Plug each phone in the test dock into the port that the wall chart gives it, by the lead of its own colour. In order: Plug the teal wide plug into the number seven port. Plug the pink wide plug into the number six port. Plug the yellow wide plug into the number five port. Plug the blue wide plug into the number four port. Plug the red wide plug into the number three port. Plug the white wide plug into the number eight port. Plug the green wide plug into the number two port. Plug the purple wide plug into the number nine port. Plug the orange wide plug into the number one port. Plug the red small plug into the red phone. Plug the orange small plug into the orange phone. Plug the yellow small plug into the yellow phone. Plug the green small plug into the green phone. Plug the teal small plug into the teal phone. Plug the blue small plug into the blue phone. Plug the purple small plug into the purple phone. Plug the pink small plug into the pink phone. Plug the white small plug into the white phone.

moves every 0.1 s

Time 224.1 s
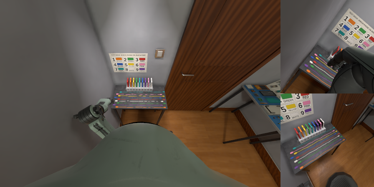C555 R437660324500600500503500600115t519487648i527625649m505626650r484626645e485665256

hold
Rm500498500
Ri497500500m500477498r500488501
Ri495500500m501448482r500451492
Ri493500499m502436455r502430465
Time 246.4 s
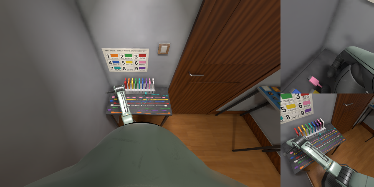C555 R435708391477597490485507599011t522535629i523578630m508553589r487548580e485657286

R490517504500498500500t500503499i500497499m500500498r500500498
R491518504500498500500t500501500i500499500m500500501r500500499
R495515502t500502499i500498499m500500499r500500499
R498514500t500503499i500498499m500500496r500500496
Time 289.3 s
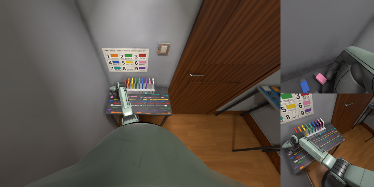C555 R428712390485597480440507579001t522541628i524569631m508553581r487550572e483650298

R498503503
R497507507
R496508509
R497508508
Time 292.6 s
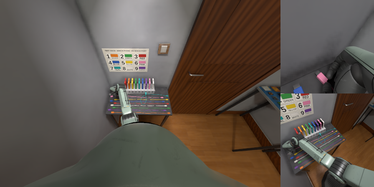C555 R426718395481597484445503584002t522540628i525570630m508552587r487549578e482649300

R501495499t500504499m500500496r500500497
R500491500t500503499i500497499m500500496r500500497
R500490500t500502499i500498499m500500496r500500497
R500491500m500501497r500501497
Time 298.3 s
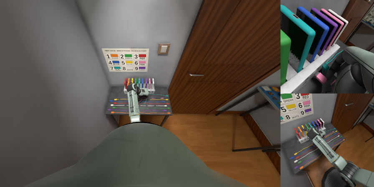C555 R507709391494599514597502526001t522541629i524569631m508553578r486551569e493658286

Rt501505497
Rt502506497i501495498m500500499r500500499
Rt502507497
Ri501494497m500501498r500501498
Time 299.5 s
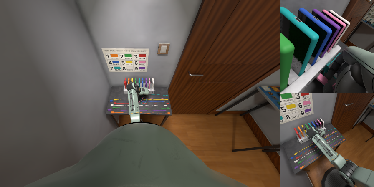C555 R508709393494599514597503525001t518542629i524570631m508554576r486551568e493657289

hold
hold
hold
hold
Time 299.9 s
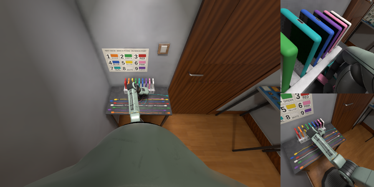C555 R507709394494599514597503525001t519541629i524570631m508554576r486552568e493656290

hold
R499500504t504513494i503487493
R500500500t501503499i501497499
R500498496t500499500i500501500
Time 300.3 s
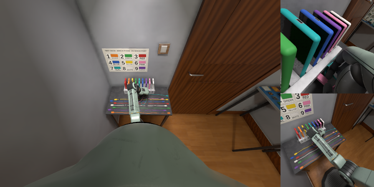C555 R508709393494599514597503525002t520541629i525570632m508554576r486552568e493657288

R500495493
R500487490t499498500i499502500
R498479490500499500500t500497500i499504500m500499504r500499503
R490477487500495499500t502499500m500498508r500499506
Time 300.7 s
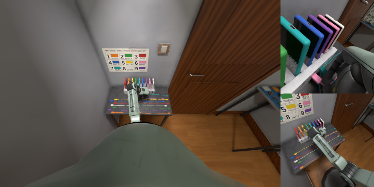C555 R507703390493599515597503526004t519540629i524572632m508554577r486551568e494658285

R482480483499490499500t502501499i500501499m500498509r500499506
R477487485499486499500t502498500i500503499m500500508r500499507
R475493489499484500500t501496500i499504499m499500506r500499506
R477498494499483501500t501496500i500503500r500498505
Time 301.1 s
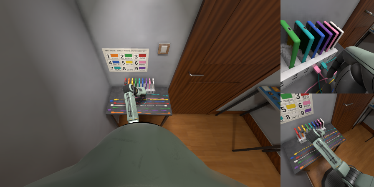C555 R498697383492599512590502544007t521538629i524576630m508552587r486549577e493661277

R478500499500482502500
R479501501500482502500
R479501501500482502500
R479501501500482502500
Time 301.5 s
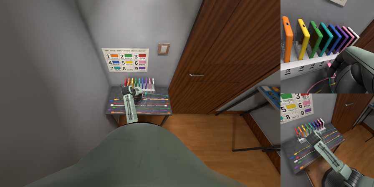C555 R488697383487599509574504567010t522536629i524577631m507552589r486548579e493662273

R479501501500482502500
R479501501500482502500
R479501500500482502500
R479501500500482503500
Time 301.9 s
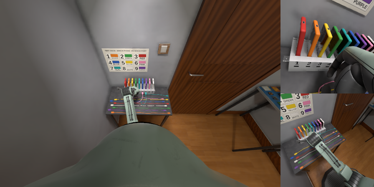C555 R478698383483598504553506585010t522536629i524577631m507552589r486548579e493663272

R479501501500482503500
R479501502500482502500
R479501502501483502500
R479501501500483502500
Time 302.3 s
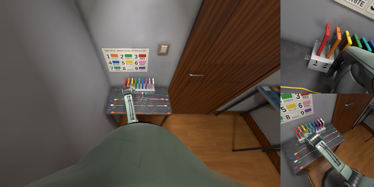C555 R468698384480598499527506596010t522536629i524577631m507552589r486548579e493663273

R479501501500482502500
R479501501500482503500
R478501502500482503500
R478502502500482502500
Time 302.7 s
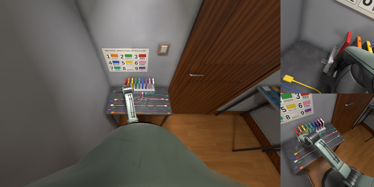C555 R459699384478597493499507600010t522536629i524577631m507552589r486548579e492661276

R477504501500483502500
R475509500500485502500
R473513499500487502500
R475518499500492501500
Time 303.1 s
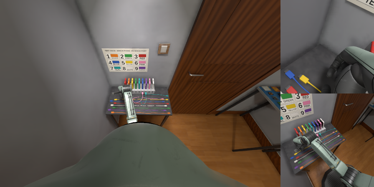C555 R447702384478597488476507597010t522536629i524577631m507552589r486548579e491660280

R480520499
R489513498
R496504499500500501500
hold
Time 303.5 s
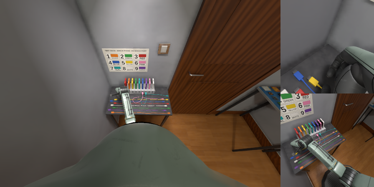C555 R442708384479597487473507596010t522536629i524577631m507552589r486548579e489659281

hold
R495509500
R489517500t500501500i500499500
R490517499
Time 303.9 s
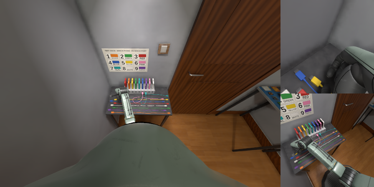C555 R439712384478597487473507596010t522536629i524577631m507552589r486548579e488659281

R495514500
R499513500
R500512500
R500508499
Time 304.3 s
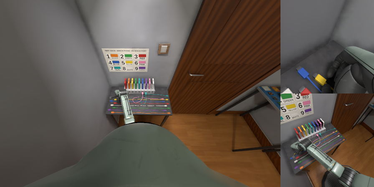C555 R438718384478597487473507596008t522537628i524576630m507552589r486548580e488659281

R500503499
Ri499501501
Ri499499501
Rt500504500i500496501
hold
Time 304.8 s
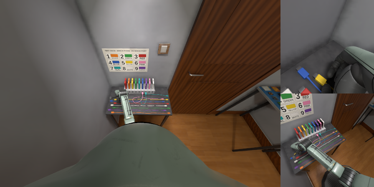C555 R438718384478597488473506596007t522537629i524575630m507552589r486548579e488659281

Rt500504500i500495500
Ri500495500
Rt500502500
Rt500498500i500499501
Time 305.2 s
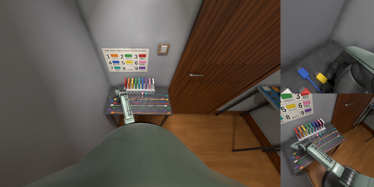C555 R438718384478597488473506596001t522541629i524570630m507552589r486548579e488659281

Rt500500499i500499500
Rt501502498i501498498m501500497r500500497
R500499499t501504498i501496498m501500496
R500495499i500497499r500500496
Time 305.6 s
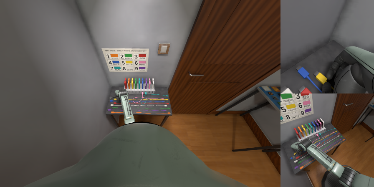C555 R438718384478597487473507596001t522540628i525569630m508552586r486548577e488659281

R500491500500499500500t500503499i500497500m500500496r500500496
R500490500t500502500i500498500m500500496
R500490500r500501498
R500492500t500502499m500501499r500502499
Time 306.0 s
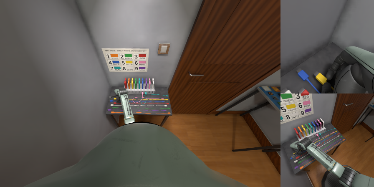C555 R438714384478597487472507596001t522540629i524569631m508552582r486548573e488659281

R500495500t500503499i500498499
hold
hold
hold
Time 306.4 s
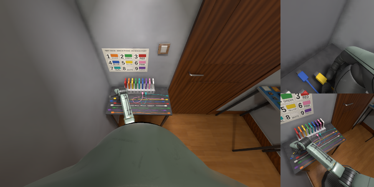C555 R438712384478597487472507596002t522540629i524569631m508553582r486550573e488659281

R500503504
R500507508
R500508509
R500508508
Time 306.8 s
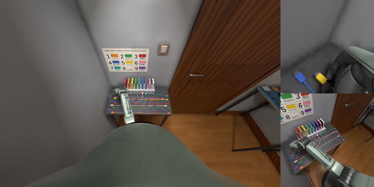C555 R438715387478597487472507596002t522540629i524569631m508553582r486550573e487658284

R500508505
R500508502t500502499
Rt500501500i500499500
R500501500t500499500i500501500
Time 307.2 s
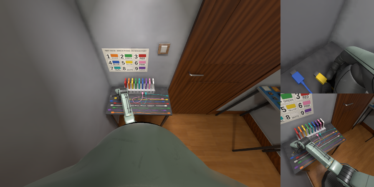C555 R438718388478597487472507596002t522540629i524569630m508553582r486550573e487657286

hold
Rt500499500i500502500
R500501500t500498500
Rt500496500i499504500
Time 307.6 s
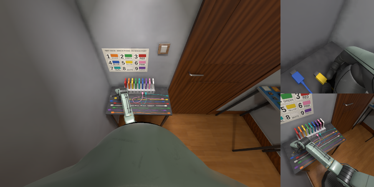C555 R438718388478597487472507596003t522540629i525569630m508553582r486550573e487657285

Rt500493501i499508501m500500502r500499502
Rt500495500i499509501m500499505r500499504
Rt500498500i499508501m500499506r500499505
R500501500500501500500t500501500r500499504
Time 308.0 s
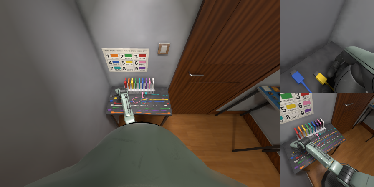C555 R438718388478597487472507596012t522534629i524577630m508552586r486549576e487657286

R500502500501502500500t500502500m499500503r500500503
R499502500502504500500t500502500r500500502
R499502500502505500500t500501499i499503501
R500502501501504500500t500502499i500499500m500500499r500500499
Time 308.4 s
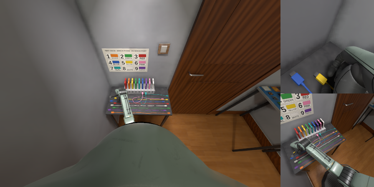C555 R438718389478597491477504597010t522536629i523579630m508552589r486549580e487658283

R500502501501502501500t500503499i500497500m501500496r500500496
hold
Ri500498500m500500496r500500496
Rt500501500i500498500m500500496r500500497
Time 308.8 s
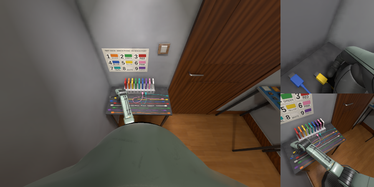C555 R438718389477597492479503598007t522538628i524576629m508552585r486549575e487659283

Rt500501500m500500496r500500497
Rt500501500m500500496r500501497
Rt500502500i500499500m500500497r500501497
Ri500499500m500501497r500501497
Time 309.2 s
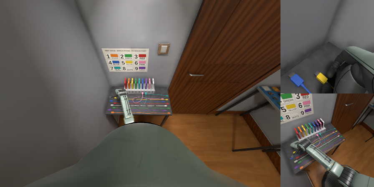C555 R438718389477597492479503598005t522540628i524575629m508552580r486550571e487659283

R500498500i500498500r500501498
R500494500t500501500
R500491500t500502500i500498500
R500490500
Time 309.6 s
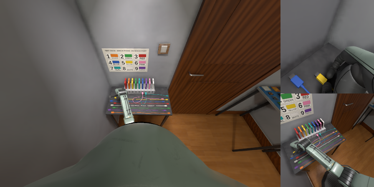C555 R438716388477597492479503598002t522541628i524573629m508553578r486551570e487659282

R500490500t500501501i500499501m500499512r500498510
R500491500t500503501i500497502
Ri500497501
Rt500504500i501495500
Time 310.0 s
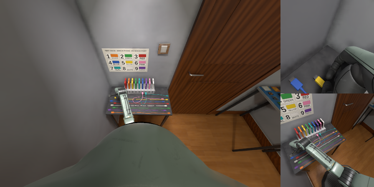C555 R438713388477597492479503598000t522544629i524570631m508552589r486548579e487659282

Rt500504500i501495500
Ri501495500
R500502502t500503500i500495500
R500505506t500500499i500499500
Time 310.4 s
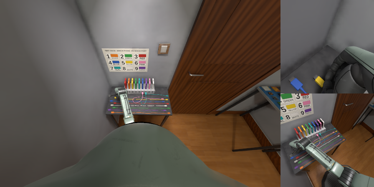C555 R438713389477597492479503598000t522548629i525564631m508552590r486549579e487659283

R501507509t500503498i500497498m500500498r500500498
R501508509t500502499m500499496r500500496
R500508507t500503499
R500508503t500502499i500498499m500500497r500500497
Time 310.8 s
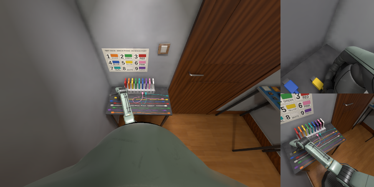C555 R438716392477597492479503598000t522548628i525564630m508551587r486549576e487657286

R500506501t500500499i500500499
Rt500495501i499505500m500501501r500500502
R500504499t500489502i499511500m500500503r500500504
Rt500488503i499511501r500500505
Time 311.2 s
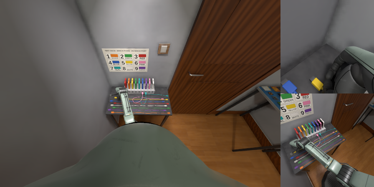C555 R438717393476597492479503598000t523546627i524569630m508552587r486548577e486657287

Rt499488503m499500503
Rt499490502
Rt499491502
Rt499493503
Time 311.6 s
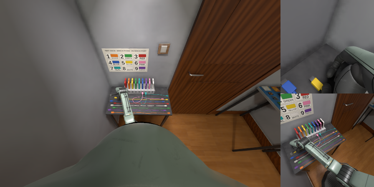C555 R438717393476597492479503598009t522536627i524576631m507552590r486549580e486657287

R500504497500503500500
R501505496500507499500t500495502
R501506495499506499500t500500501i500496500
Rt500503501i500495500
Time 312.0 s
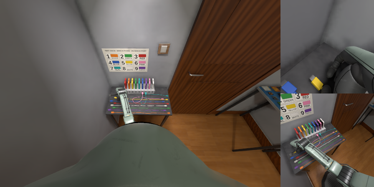C555 R439718393476597493486503599010t522534627i524575631m507552590r486549580e486657285

Ri500495500
Rt500503502i500495500
Rt500503501i500495500
R499504500i501495500
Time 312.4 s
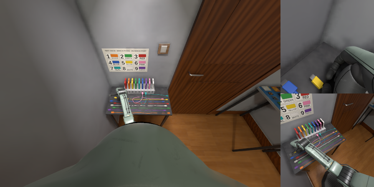C555 R438717393476597493486503599003t522538628i524569631m507552590r486549580e486658285

Rt501503501i501494500
Rt501503501i501494499
Rt500503501i500495499
Rt500503501i500495498
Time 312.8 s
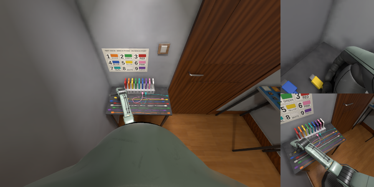C555 R439718393476597493486504599000t522542627i525562631m507552590r486549580e486658285

Rt500503501
Rt500503501i500497499
R499501499t500503502
R499496499t500504501i500501500
